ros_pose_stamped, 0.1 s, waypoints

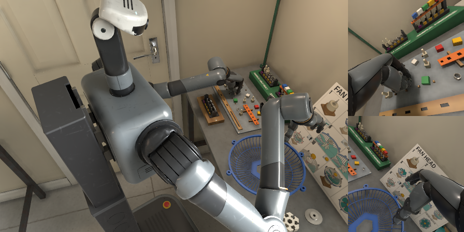R 560 -233 193, 0 0 -100, 100 0 0, 96, tips 17 -13 122, 29 106 123, 6 107 125, -18 107 121. L 662 202 21, 5 -2 -100, -100 8 -5, 0, tips 15 -35 124, 24 -56 126, 6 -44 71, -13 -40 63. Base. Camera -68 -530 897, 31 62 -72, 86 -51 -7
right_pose: {position: {x: 0.5596, y: -0.2328, z: 0.1935}, orientation: {x: -0.707, y: -0.707, z: 0.000, w: 0.000}}
right_gripper: {position: 0.0960}
right_thumb: {thumb_x: 0.0168, thumb_y: -0.0127, thumb_z: 0.1219}
right_index: {index_x: 0.0291, index_y: 0.1060, index_z: 0.1235}
right_middle: {middle_x: 0.0056, middle_y: 0.1070, middle_z: 0.1246}
right_ring: {ring_x: -0.0180, ring_y: 0.1068, ring_z: 0.1211}
left_pose: {position: {x: 0.6623, y: 0.2018, z: 0.0205}, orientation: {x: -0.676, y: 0.736, z: -0.026, w: 0.010}}
left_gripper: {position: 0.0000}
left_thumb: {thumb_x: 0.0151, thumb_y: -0.0349, thumb_z: 0.1237}
left_index: {index_x: 0.0243, index_y: -0.0560, index_z: 0.1260}
left_middle: {middle_x: 0.0056, middle_y: -0.0442, middle_z: 0.0707}
left_ring: {ring_x: -0.0132, ring_y: -0.0404, ring_z: 0.0627}
base: {forward: 0.0000, left: 0.0000, turn_left: 0.000}

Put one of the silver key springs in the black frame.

right_pose: {position: {x: 0.5598, y: -0.2322, z: 0.1933}, orientation: {x: -0.707, y: -0.707, z: 0.000, w: 0.000}}
left_pose: {position: {x: 0.6388, y: 0.1950, z: 0.0352}, orientation: {x: -0.676, y: 0.736, z: -0.026, w: 0.010}}
left_gripper: {position: 0.0002}
left_thumb: {thumb_x: 0.0182, thumb_y: -0.0419, thumb_z: 0.1216}
left_index: {index_x: 0.0233, index_y: -0.0479, index_z: 0.1234}
left_middle: {middle_x: 0.0056, middle_y: -0.0441, middle_z: 0.0691}
left_ring: {ring_x: -0.0132, ring_y: -0.0403, ring_z: 0.0610}
